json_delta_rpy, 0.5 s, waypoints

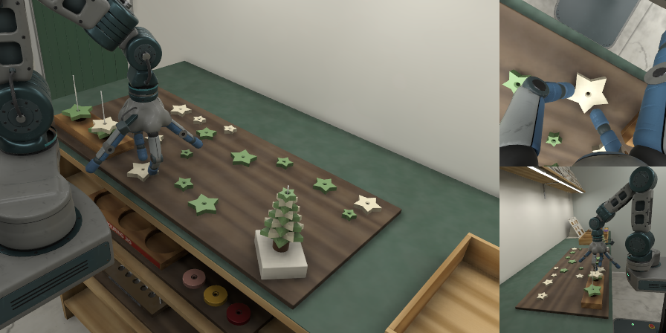R 347 52 41, 0 1 -100, 30 95 1, 40, tips 0 -29 158, 124 0 138, 0 30 157, -124 0 138. Base. Camera -202 -710 639, 64 54 -54, 67 -74 6

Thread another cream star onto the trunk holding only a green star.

{"arm": {"position": {"x": 0.0, "y": 0.1, "z": -3.1}, "rotation": {"roll": -0.1, "pitch": 0.0, "yaw": 0.0}, "grip": 0.08, "thumb": {"thumb_x": 0.0, "thumb_y": 14.5, "thumb_z": 0.1}, "index": {"index_x": 0.5, "index_y": 0.0, "index_z": 0.1}, "middle": {"middle_x": 0.0, "middle_y": -13.2, "middle_z": 0.0}, "ring": {"ring_x": 0.1, "ring_y": 0.0, "ring_z": 0.0}}}
